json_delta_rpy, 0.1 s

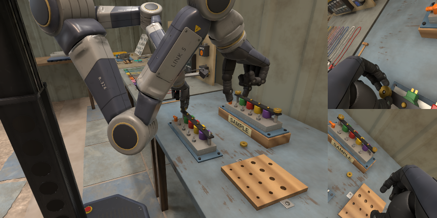R 441 -355 251, 0 0 -100, 99 17 0, 23, tips 15 21 124, 15 73 125, 7 44 74, -10 40 66, -21 39 59. L 442 -28 86, 0 0 -100, -56 -83 0, 17, tips 15 -30 124, 23 -62 125, 5 -62 124, -10 -40 61, -21 -40 55. Base. Camera 130 -728 425, 28 87 -41, 94 -33 -5

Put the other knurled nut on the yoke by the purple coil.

{"left": {"position": {"x": 0.0, "y": 0.0, "z": -0.3}, "rotation": {"roll": 0.0, "pitch": 0.1, "yaw": -12.4}, "grip": 0.02, "little": {"little_x": -0.3, "little_y": -0.2, "little_z": -1.2}}}
